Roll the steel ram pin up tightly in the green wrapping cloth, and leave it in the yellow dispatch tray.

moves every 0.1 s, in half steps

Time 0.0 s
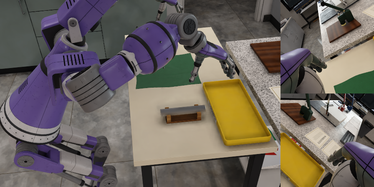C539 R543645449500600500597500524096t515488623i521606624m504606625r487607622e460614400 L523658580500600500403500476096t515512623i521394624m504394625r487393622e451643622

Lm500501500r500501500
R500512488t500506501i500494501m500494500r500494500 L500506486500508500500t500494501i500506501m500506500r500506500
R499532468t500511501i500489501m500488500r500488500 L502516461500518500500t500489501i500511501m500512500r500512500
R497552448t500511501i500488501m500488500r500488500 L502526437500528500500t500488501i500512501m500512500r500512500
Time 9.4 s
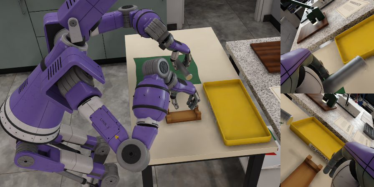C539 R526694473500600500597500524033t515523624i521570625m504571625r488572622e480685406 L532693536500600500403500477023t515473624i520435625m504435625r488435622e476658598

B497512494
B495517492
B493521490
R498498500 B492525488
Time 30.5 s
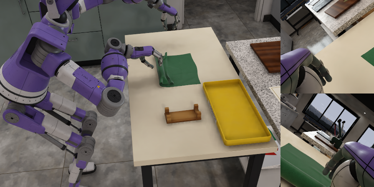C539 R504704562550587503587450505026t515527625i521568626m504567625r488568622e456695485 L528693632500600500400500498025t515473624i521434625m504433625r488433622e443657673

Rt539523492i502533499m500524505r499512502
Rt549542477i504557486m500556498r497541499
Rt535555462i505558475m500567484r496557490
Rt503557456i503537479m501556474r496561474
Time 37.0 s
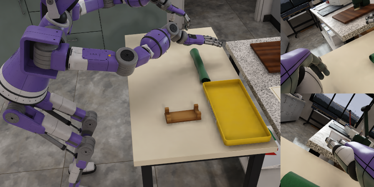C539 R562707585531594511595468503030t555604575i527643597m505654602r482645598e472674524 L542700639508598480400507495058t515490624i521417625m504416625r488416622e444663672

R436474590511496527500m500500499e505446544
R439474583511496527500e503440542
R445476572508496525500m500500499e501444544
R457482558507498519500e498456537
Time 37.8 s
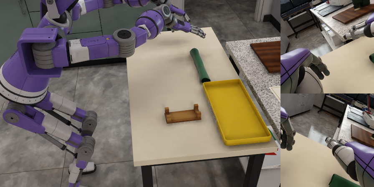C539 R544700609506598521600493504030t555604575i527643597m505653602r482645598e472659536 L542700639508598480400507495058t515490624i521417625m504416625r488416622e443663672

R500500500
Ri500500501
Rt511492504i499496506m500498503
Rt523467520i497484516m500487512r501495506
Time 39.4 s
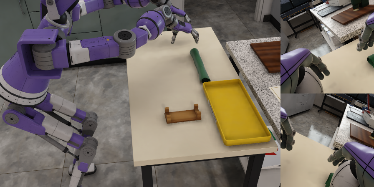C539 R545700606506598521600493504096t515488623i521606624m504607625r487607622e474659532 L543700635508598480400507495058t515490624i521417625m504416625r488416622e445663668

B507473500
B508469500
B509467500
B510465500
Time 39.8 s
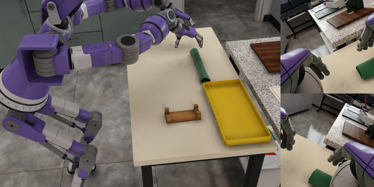C539 R548700595506598521600493504096t515488623i521606624m504607625r487607622e477659520 L546700625508598480400507495058t515490624i521417625m504416625r488416622e448663656

B510462500
B510462500
B510461501
B510462501
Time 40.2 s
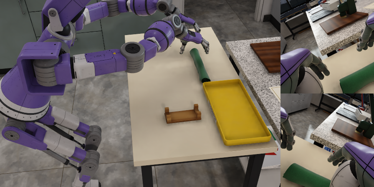C539 R553700578506598521600493504096t515488623i521606624m504607625r487607622e482659505 L552700608508598480400507495058t515490624i521417625m504416625r488416622e453663641

B510463500
B509466500
B508470500
B507473500
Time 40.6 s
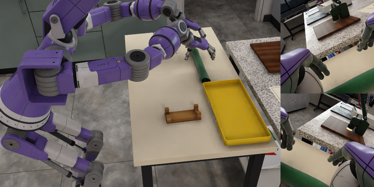C539 R557700564506598521600493504096t515488623i521606624m504607625r487607622e486659491 L556700594508598480400507495058t515490624i521417625m504416625r488416622e457663627

B506477500
B505482500
B504488500
B502494500
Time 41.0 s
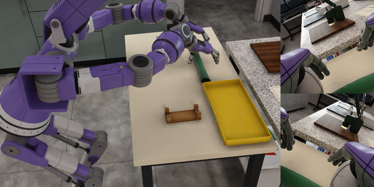C539 R560700556506598521600493504096t515488623i521606624m504607625r487607622e488659483 L558700586508598480400507495058t515490624i521417625m504416625r488416622e459663619

hold
hold
hold
hold
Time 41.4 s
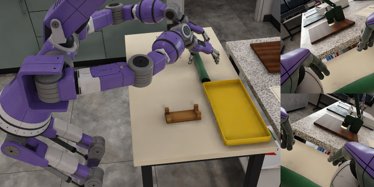C539 R559700556506598521600493504096t515488623i521606624m504607625r487607622e488659483 L558700586508598480400507495058t515490624i521417625m504416625r488416622e459663619

hold
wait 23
R500512500t500506501i500498500m500498500r500498500 L500512500t500499500i500501500m500501500r500501500
R500526500t500512501i500493501m500492500r500493500e500500498 L500526500
R498536500t500516501i500488501m500487500r500488500e502502500 L500534500500502500500
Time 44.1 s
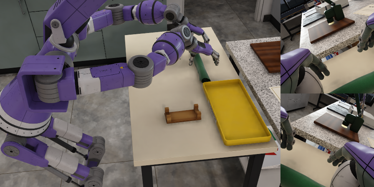C539 R559702556506598521600493504096t515492624i521604625m504605625r487606622e488660483 L558702586508598480400507495057t515489624i521417625m504417625r488417622e459664618

R500534500500502500500t500514500i500486500m500488500r500489500 L502536500
R498536500t500512500i500487500m500488500r500489500 L500536500
R500532500t500507500i500489500m500488500r500489500 L500534500
R500528500i500494500m500495500r500490500 L500526500
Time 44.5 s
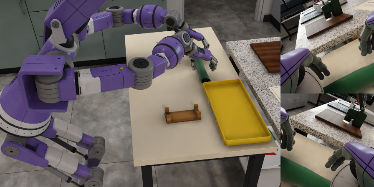C539 R559710556506598521600493504062t515510624i521586625m504587625r487589622e488662483 L558710586508598480400507496056t515489624i521418625m504417625r488417622e459667618

R500524500i500497500m500495500r500495500 L500522500
R500520500t500505500i500499500m500501500r500498500 L500520500
R498518500t499500500m500498500r500499500 L500518500
R498512500t500499500 L500512500
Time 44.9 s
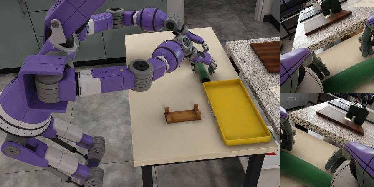C539 R559714556506598521600493504055t515513624i521582625m504584625r487583622e488665483 L558714585508598480400507496056t515489624i521418625m504417625r488417622e459669618

Rt500498500m500498500
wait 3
Rt500503500i500497500m500497500r500497500 Lt500497500i500503500m500503500r500503500
Rt500505500i500495500m500495500r500495500 Lt500495500i500505500m500505500r500505500
Ri500495500m500495500r500495500 Lt500495500i500505500m500505500r500505500
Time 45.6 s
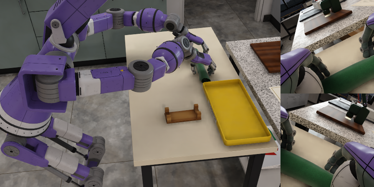C539 R559715556506598521600493504051t515514624i521580625m504580625r487580622e488665483 L558715585508598480400507496051t515486624i521420625m504420625r488420622e459669618

Rt500505500i500495500m500495500r500495500 Lt500496500i500505500m500505500r500505500
Rt500504500i500495500m500495500r500495500 Lt500496500i500505500m500505500r500506500
Rt500504500i500495500m500495500r500495500 Lt500496500i500505500m500505500r500506500
Rt500504500i500495500m500495500r500494500 Lt500496500i500505500m500505500r500506500
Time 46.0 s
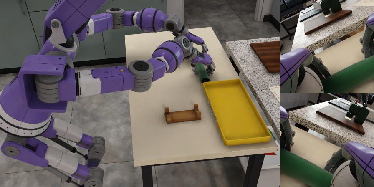C539 R559715556506598521600493504040t515519624i521573625m504574625r487574622e488665483 L558715585508598480400507496040t515481624i521427625m504426625r488427622e459669618

Rt500504500i500495500m500495500r500494500 Lt500496500i500504500m500505500r500506500
Rt500504500i500495500m500495500r500494500 Lt500496500i500504500m500505500r500506500
Rt500504500i500495500m500495500r500494500 Lt500496500i500504500m500505500r500506500
Rt500504500i500495500m500495500r500494500 Lt500496500i500504500m500505500r500506499
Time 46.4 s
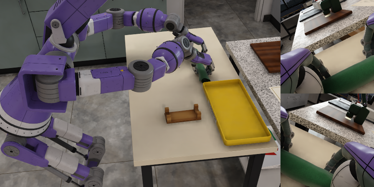C539 R559715556506598521600493504031t515522624i521568626m504568625r487568622e488665483 L558715586508598480400507496031t515478624i521432625m504432626r488433622e459669618

Rt500505500i500494500m500495500r500494499 Lt500495500i500505500m500506500r500507499
Rt500506500i500494500m500494500r500493499 Lt500497500i500505500m500506500r500507499
Rt500502499i500493499m500494499r500493499 Lt500498499i500505500m500507499r500507499
Rt500503499i500492499m500493499r500493499 Lt500497499i500506500m500507499r500501499
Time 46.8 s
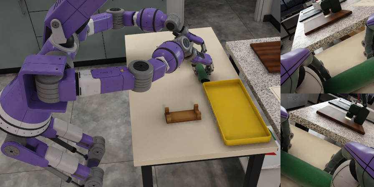C539 R559715556506598521600493504030t515519625i521565626m504564626r487563622e488665483 L558714585508598480400508496030t515481625i521436626m504436626r487437622e459669618

Ri500492499m500493499r501493499 Li500506500m500508499
Rt500505499r501493499 Lt500496500i500507500
Ri500498499m500494499r501493499 Li500508499m500502498
Rt500506499m500493499r500493499 Li500510499
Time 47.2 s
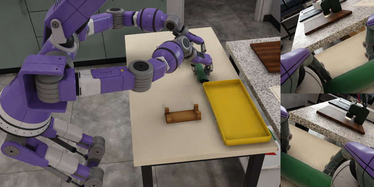C539 R559715556506598521600493504030t515515625i521560626m504559626r487558622e488665483 L558714585508598480400508496030t514484625i521439627m504439627r487437621e459669618

Rt500506499r500495499 Lt501487498i499508497m501506497r500501500
Rm500498499r500497499 Lt502479496i499512495m501509498
Rt500515498i500496499m500497498r501496498 Lt502472494i498516494m501511497r501503499
Rt501522497i499492498m500495497r501495498 Li499516494
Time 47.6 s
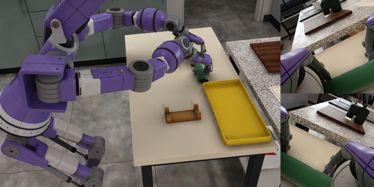C539 R559715556506598521600493504030t515514625i521560625m504558626r487557623e488665483 L558715585508598480400507496029t514483625i521439627m504439627r487438621e459669618

Rt502528494i499489496m501492496
R502496500 L500496500
R502472500i500489496 L500472500
R500442500 L500444500
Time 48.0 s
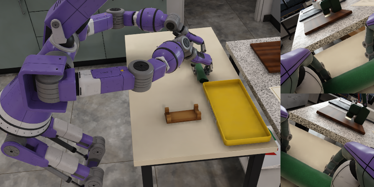C539 R559714556505598521600494504028t515515625i521559625m504558626r487557623e488665483 L558714586507598480400507496029t515483625i522440627m505439627r488438621e459668618

R501418494 L501420494
R501416484i499488496 L501414484
R509436454e513466455 L509434454e524472484
R516460426e514478429 L516460424e536480472
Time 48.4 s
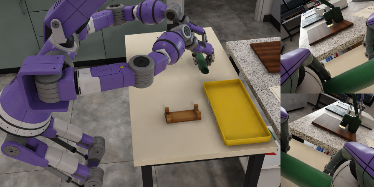C539 R560699553506598521600493504028t515516625i522559625m505558626r487557623e490658478 L559699582508598480400508496029t514483625i522440627m505439627r488438621e461663617

R522486403m500491497e514494413 L520484403e544492458
R523496393e509502407 L521494393e549500451
R521498393t502528494e501504411 L521498393e548500447
R521500395m500491496e496506417 L519500395e549500441
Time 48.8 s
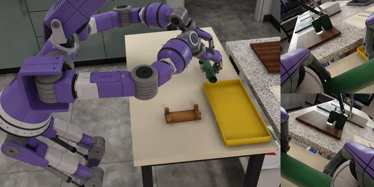C539 R564697534506598521600493504028t515515625i522559625m504558627r487557623e491657460 L563697564508598480400507496029t515483625i522440627m505439627r488438621e470662608

R523500393500500500500i499487496e493504420 L521498393e548500435
R523500395500498500500e490504427 L521500395e545500432
R523498393e486504429 L521500393m500511495e544498426
R521498395t502529494m501490496e486502438 L521498395500498500500e539496420
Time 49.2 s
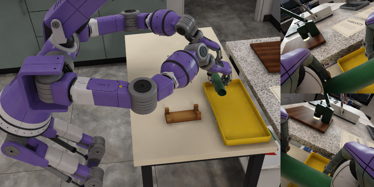C539 R569698510506598521600493505028t515515625i522559626m503558627r487557623e489659444 L568698539508598480400507496029t515483625i522439627m504439627r488438621e480663594

R523500393e482502440 L520498391e536494413
R523500395e483502448 L521500395e532494410
R521500395i499487495e482502452 L521500395e527494406
R521498397e483500458 L521498397e522492399
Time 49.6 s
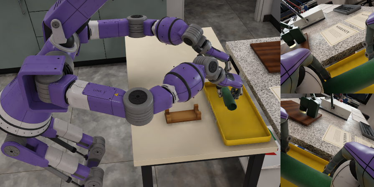C539 R574699488506598521600493505028t515515625i522559626m504557627r487557623e486660432 L573699518507598480400507495029t514483625i522440627m504439627r488438621e487662575

R519498408e487500468 L517496406e514488404
R514498427e490500477 L512498427i498516494e507490422
R507498458e494500489 L508498460e503496455
Ri499487495e500498498 Lt502472493e500498486
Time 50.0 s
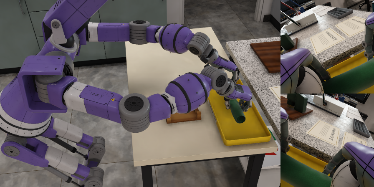C539 R577699473506598521600493505028t515515625i522559626m504557627r487557623e483660427 L575699502507598480400507495029t514483625i521439627m504439627r488438621e489660558

Rt502530493
hold
hold
L498496500500498500500
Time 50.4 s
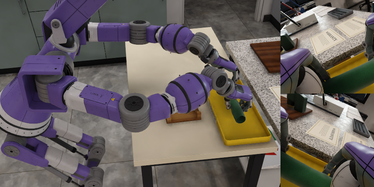C539 R577699473506598521600493505028t515515625i522559626m504557627r487557623e483660427 L576699502508598480400507495029t514483625i520439627m504439627r488438621e489660558

Li500517494
hold
hold
R502520502 L504520499
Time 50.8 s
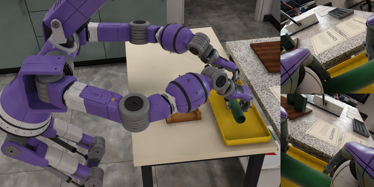C539 R577699473506598521600493505028t515516625i522559626m504557627r487557623e483660427 L576699502508598480400507495029t514484625i521440627m504439627r488438621e489660559

R506544501 L508544501
R508558501 L508560501
R508550501 L508552501
R504538501 L504538499
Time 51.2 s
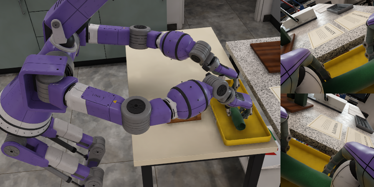C539 R579708473506598521600493505028t515515625i522559626m504557627r487557623e484665429 L577708502508598480400507495029t514484625i521440627m504439627r488438621e488665556

R502524500 L500522500
R500508500 L498510500
R498500500 L498502500
hold
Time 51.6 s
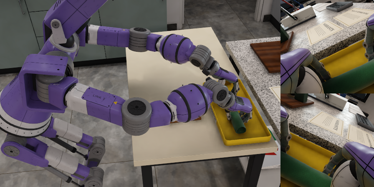C539 R579713473506598521600493505028t515516625i522559626m504557627r487557623e484667430 L578713502508598480400507495029t514483625i521440627m504439627r488438621e488667555

hold
hold
R500498500t502529494 L498498500t503473494i499516494m500510496r500501500
R500496500t501521496i499496498m500499497r500502499 L500498500t502481497i499506497m500502498r499496501
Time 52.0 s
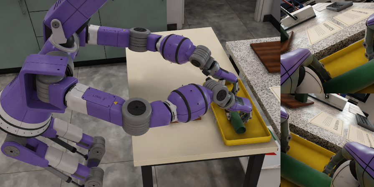C539 R579713473506598521600493505028t515515625i522559626m504557627r487557623e484667430 L578713502508598480400507495029t514483625i521439627m504439627r488438621e488667555

Rt500507499i500511500m500514499r500514500 L500496500t501495499i500491499m500489499r500489501
R498494500t500499500i499517500m500520499r500520499 L500494500t501503499i500484499m500483498r500484500
R498492500t500495500i499519499m500515498r501516499 L498492500t501507500i500482499m500483499r500487500
R498494500t500493500m500512499r501510499 L498492502i500486499r500491500
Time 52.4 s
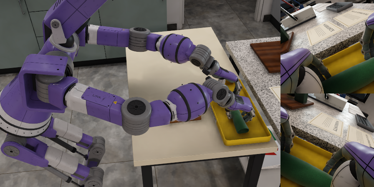C539 R579712473506598521600493505044t515516625i521575626m504575626r487576622e484666430 L578712502508598480400507495045t515484624i521424626m504423625r488423622e488666555

R500478500500498500500t500497500i500505500m500505500r500505499 L500478502i500495500m500496500r500496500
R500456500r500503500 L500456500t500501500
R496442499i500499500e501470492 L494444501i500502500
R489442496e497466484 L488440502t500499500
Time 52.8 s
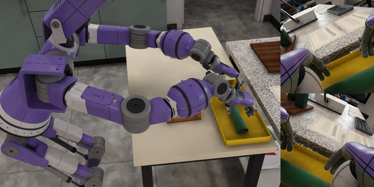C539 R579705473506598521600493506053t515513625i521581626m504581626r488581622e484663429 L577705502508598480400507494053t515487624i521419626m504419625r488419622e488663556

R472446488 L473446507e499474545
R455454483 L453452512e498480563
R435456476 L432458515e493484580
R420460473 L418462518
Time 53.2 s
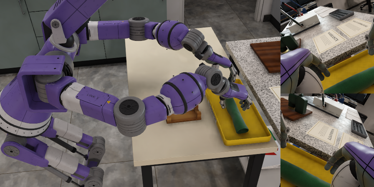C539 R571695470506598521600492505052t515513625i521580625m504581626r488581622e479658419 L569694504509598480400508494052t515487624i521420625m504419625r488419622e488659568

R414464470 L412466521
R416466469500500502500 L414464520
R429470475 L426470518
R442476479 L440476514
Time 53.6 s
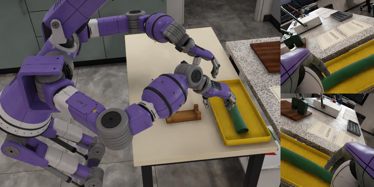C539 R554687464507598521600492505052t515513625i521580625m504580626r488581622e468656406 L552687508509598480401508494052t515487624i521420625m504419625r488419622e485657581

R468488489 L467488508
hold
R500500500 L500502500
hold
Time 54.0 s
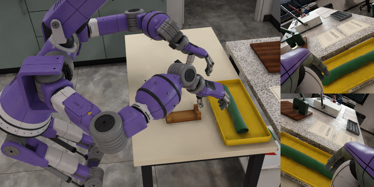C539 R550686463506598521600493505052t515513625i521580625m504580626r488581622e465656403 L547686509508598480400507494052t515487624i521420625m504419625r488419622e484657584

L498500500
hold
hold
hold
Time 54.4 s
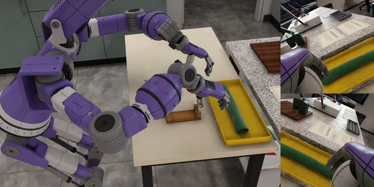C539 R550686463506598521600493505052t515513625i521580625m504580626r488581622e466656403 L547686509508598480400507494052t515487624i521420625m504419625r488419622e484657584

hold
hold
hold
hold
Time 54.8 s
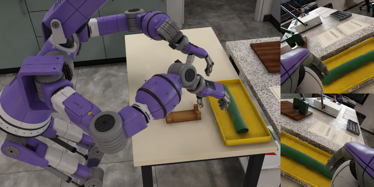C539 R550686463506598521600493505052t515513625i521580625m504580626r488581622e466656403 L547686509508598480400507494052t515487624i521420625m504419625r488419622e484657584

hold
hold
hold
hold
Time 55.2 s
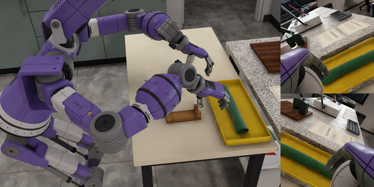C539 R550686463506598521600493505052t515513625i521580625m504580626r488581622e466656403 L547686509508598480400507494052t515487624i521420625m504419625r488419622e484657584

done
